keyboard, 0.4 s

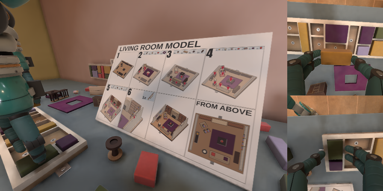R -225 171 159, 0 100 2, -86 -1 50, 46, tips 0 -32 145, 12 31 146, -12 31 146. L -393 125 323, 0 100 1, -86 0 52, 68, tips 0 45 145, 12 -39 146, -12 -39 146. Base. Camera 229, 0 33 94, 100 0 0

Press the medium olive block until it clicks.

R> f2 x27 thumb 0 13 0 index 0 -13 0 middle 0 -13 0 L> x15
